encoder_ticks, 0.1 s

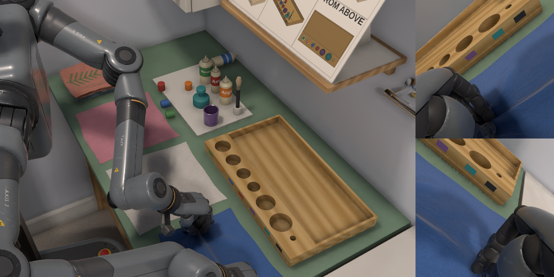R joints -20 87 -17 114 56 -22 23, 454 -438 14, 0 1 -100, 98 22 0, 0, tips 12 48 118, 23 42 122, 6 62 122, -13 54 121. L joints 74 -12 -98 74 39 -90 124, 415 -250 15, 0 0 -100, -97 -23 0, 0, tips 19 -43 120, 25 -59 122, 6 -51 124, -13 -56 121. Torso joints 644. Camera 261 -930 991, 19 70 -69, 96 -27 -1
1817,3042,1853,3344,2685,1797,2314,0,12,48,118,23,42,122,6,62,122,-13,54,121,2885,1911,938,2887,2497,1025,3463,0,19,-43,120,25,-59,122,6,-51,124,-13,-56,121,644

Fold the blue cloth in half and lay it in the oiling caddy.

1821,3041,1850,3342,2687,1796,2311,0,17,41,124,23,47,124,6,63,125,-13,49,121,2884,1910,937,2883,2498,1028,3462,0,21,-67,108,23,-49,118,6,-40,119,-13,-53,121,644
